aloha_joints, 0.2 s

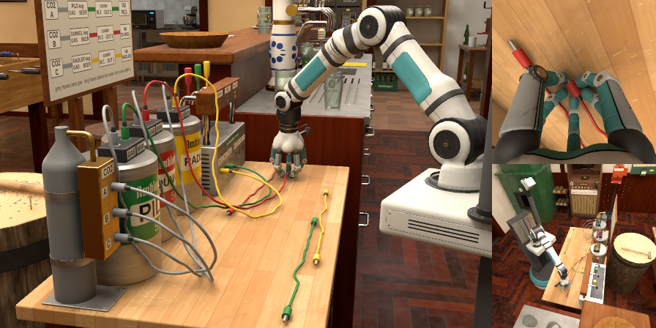R joints 16 38 91 -10 44 -127, 644 -193 15, 7 -14 -99, -46 87 -16, 29, tips 0 -28 146, 18 -6 144, 12 16 144, -12 16 144, -18 -6 144. Torso joints 513. Base. Camera -281 1355 547, 56 -79 -27, -82 -58 0
[0.272, 0.669, 1.594, -0.167, 0.775, -2.218, 0.19, 0.000, -0.028, 0.146, 0.018, -0.006, 0.144, 0.012, 0.016, 0.144, -0.012, 0.016, 0.144, -0.018, -0.006, 0.144, 0.513, 0.000, 0.000, 0.000]

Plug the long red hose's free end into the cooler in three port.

[0.240, 0.641, 1.664, -0.307, 0.688, -2.076, 0.19, 0.000, -0.028, 0.146, 0.019, -0.007, 0.145, 0.012, 0.017, 0.145, -0.012, 0.017, 0.145, -0.019, -0.007, 0.145, 0.513, 0.000, 0.000, 0.000]
